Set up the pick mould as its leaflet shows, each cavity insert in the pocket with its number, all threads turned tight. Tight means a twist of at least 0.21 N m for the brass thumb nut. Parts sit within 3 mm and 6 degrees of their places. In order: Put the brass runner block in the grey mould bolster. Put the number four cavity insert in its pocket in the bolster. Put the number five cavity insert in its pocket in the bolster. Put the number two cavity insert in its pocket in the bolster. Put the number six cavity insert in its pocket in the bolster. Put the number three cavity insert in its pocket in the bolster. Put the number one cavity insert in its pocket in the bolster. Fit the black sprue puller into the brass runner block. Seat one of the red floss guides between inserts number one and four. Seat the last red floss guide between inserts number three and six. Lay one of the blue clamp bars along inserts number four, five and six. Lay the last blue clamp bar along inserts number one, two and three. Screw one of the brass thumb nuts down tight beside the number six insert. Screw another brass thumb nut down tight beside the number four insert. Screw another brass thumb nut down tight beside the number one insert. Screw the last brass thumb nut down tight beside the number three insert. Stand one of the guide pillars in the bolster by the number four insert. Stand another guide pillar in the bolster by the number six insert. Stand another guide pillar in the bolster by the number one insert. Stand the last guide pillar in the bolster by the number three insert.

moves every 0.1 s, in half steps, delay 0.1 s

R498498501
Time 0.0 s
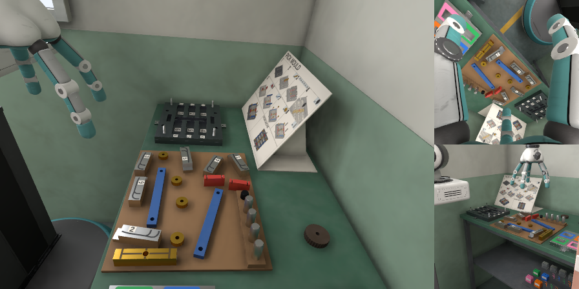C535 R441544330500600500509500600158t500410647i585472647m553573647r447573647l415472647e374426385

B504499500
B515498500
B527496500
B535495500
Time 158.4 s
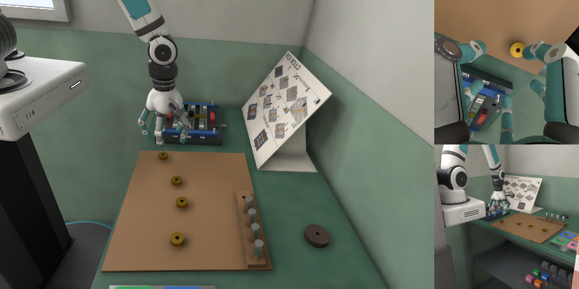C535 R468607416500600501408500539083t500445646i544486647m527538647r473538647l456486646e414458404

R492530471498484501500t500510500i489503500m493490500r507490500l511503500
R495518486t500511500i489504500m493490500r507491500l511504500
R497508495t500511500i495502500m497496500r503496500l506502500
Rt500511500i495502500m497496500r503496500l504502500
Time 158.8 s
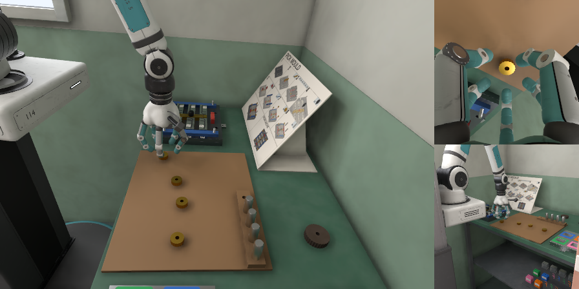C535 R467612411499600501405499530056t500458646i532490647m519527647r481527647l468490646e419460401

Rt500511500i497501500l503501500
Rt500502499i494502498m497495498r504495498l505502498
Rt500509496i483505493m490486493r510486493l517505493
Rt500501500i499500500m499500500r500500501l501500500
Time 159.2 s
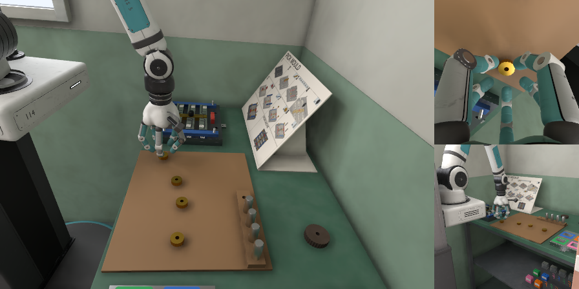C535 R467612411499600500405499530043t500467646i526492646m517523646r484522646l473492645e419460402

R499500498t500501501i504499502m502503502r497503502
R499504498i507498503m504506503r496506503l493498503
R499510498500500497500t500505498i493502497m496494497r505494496l507502497
R499518498t500500501i502499501m501501501r499502500l498499501
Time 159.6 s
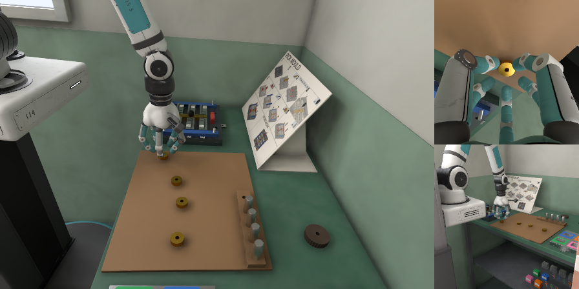C535 R467613411500600500405500530041t500470646i526492646m516522646r484522646l474492646e420461402

R497524500t500501500i499500500m500499500r500499500l501500500
R499524498t500499501i506498502m503505502r496505502l494498502
R499518498500500500500t500500501m502503501l497499501
R499512498i503499501
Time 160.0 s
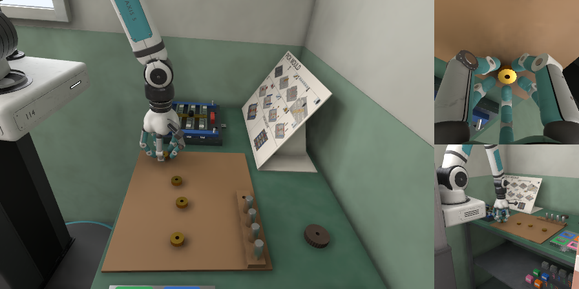C535 R467618411500600500405500530039t500471646i525492646m516522646r484522646l474492646e424463402

R499506498
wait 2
Rt500501500
Rt500505500i496501500m498497500r502498500l503501500
R497498500t500508500i493502500m496494500r504495500l506502500
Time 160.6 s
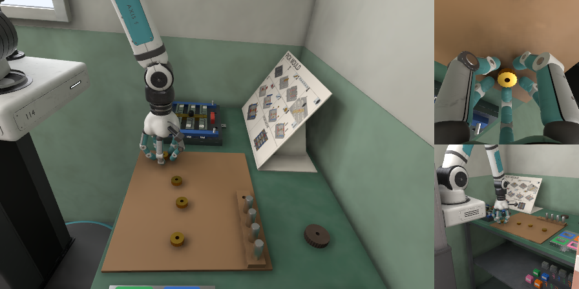C535 R467620411500600500405500530042t500471647i527491647m517523646r483524646l473491646e425464403

Rt500506500i490503500m494492500r506492500l509503500
Rt500506500i495502500m497496500r503496500l504502500
Rt500504500i495502500m497496500r503496500l504502500
Rt500504498i494502497m496495497r503495498l505502498
